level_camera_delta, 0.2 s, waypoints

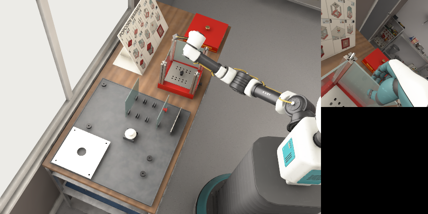R 273 1383 1224, 2 100 8, 15 -8 99, 20, tips 15 29 125, 20 64 125, 4 64 125, -12 64 121, -27 67 109. Base. Camera 1583, 7 86 51, 100 -8 0

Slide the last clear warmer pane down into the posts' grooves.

R500493499t500500500i500500500m500500500r500499500l500500500 B500500500
